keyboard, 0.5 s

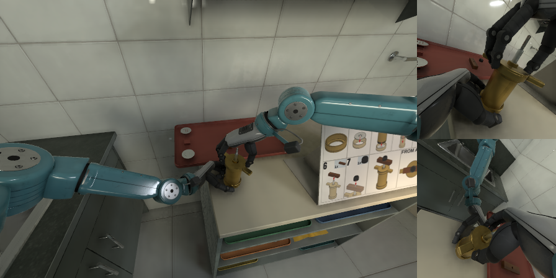R 83 350 311, 0 100 0, -97 0 26, 58, tips 16 11 125, 24 83 125, 6 84 125. L 77 443 312, 90 42 -8, -9 0 -100, 42, tips 15 -7 124, 15 -86 125, 6 -43 72. Base. Head -10 40. Camera 455, 0 64 77, 100 0 0

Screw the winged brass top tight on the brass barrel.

R> x15 L> f1 s1 x22 thumb 2 -21 -2 index 2 21 -2 middle 0 0 -1
